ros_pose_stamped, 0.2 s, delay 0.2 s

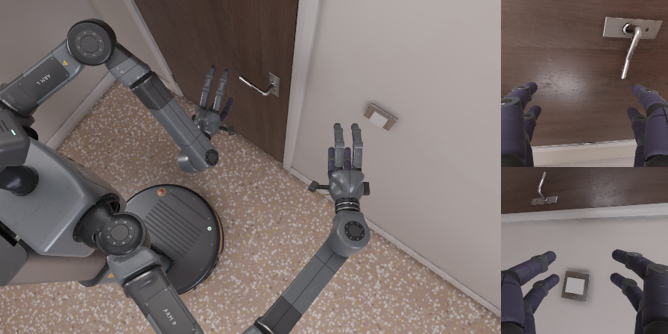R 600 -506 1300, 80 54 -26, 22 15 97, 92, tips 22 -56 176, 22 55 176, -22 55 176, -22 -55 176. L 589 -78 1138, 94 32 -9, -9 -3 -100, 151, tips 22 87 176, 22 -88 176, -22 -87 176, -22 87 176. Camera 225 -546 2308, 17 19 -97, 59 -80 -6
right_pose: {position: {x: 0.6002, y: -0.5061, z: 1.2997}, orientation: {x: 0.372, y: 0.702, z: 0.536, w: 0.287}}
right_gripper: {position: 0.0918}
right_thumb: {thumb_x: 0.0221, thumb_y: -0.0558, thumb_z: 0.1756}
right_index: {index_x: 0.0221, index_y: 0.0552, index_z: 0.1760}
right_middle: {middle_x: -0.0221, middle_y: 0.0552, middle_z: 0.1759}
right_ring: {ring_x: -0.0221, ring_y: -0.0552, ring_z: 0.1760}
left_pose: {position: {x: 0.5891, y: -0.0781, z: 1.1376}, orientation: {x: -0.600, y: 0.432, z: -0.393, w: 0.547}}
left_gripper: {position: 0.1513}
left_thumb: {thumb_x: 0.0219, thumb_y: 0.0872, thumb_z: 0.1759}
left_index: {index_x: 0.0221, index_y: -0.0879, index_z: 0.1760}
left_middle: {middle_x: -0.0221, middle_y: -0.0872, middle_z: 0.1763}
left_ring: {ring_x: -0.0221, ring_y: 0.0872, ring_z: 0.1763}

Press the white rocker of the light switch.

right_pose: {position: {x: 0.6440, y: -0.5310, z: 1.2880}, orientation: {x: 0.424, y: 0.584, z: 0.609, w: 0.330}}
right_gripper: {position: 0.0917}
right_thumb: {thumb_x: 0.0221, thumb_y: -0.0558, thumb_z: 0.1754}
right_index: {index_x: 0.0221, index_y: 0.0556, index_z: 0.1760}
right_middle: {middle_x: -0.0221, middle_y: 0.0556, middle_z: 0.1760}
right_ring: {ring_x: -0.0221, ring_y: -0.0555, ring_z: 0.1760}
left_pose: {position: {x: 0.5894, y: -0.0781, z: 1.1373}, orientation: {x: -0.600, y: 0.432, z: -0.393, w: 0.547}}
left_thumb: {thumb_x: 0.0216, thumb_y: 0.0877, thumb_z: 0.1760}
left_index: {index_x: 0.0221, index_y: -0.0873, index_z: 0.1760}
left_middle: {middle_x: -0.0221, middle_y: -0.0876, middle_z: 0.1762}
left_ring: {ring_x: -0.0221, ring_y: 0.0876, ring_z: 0.1762}
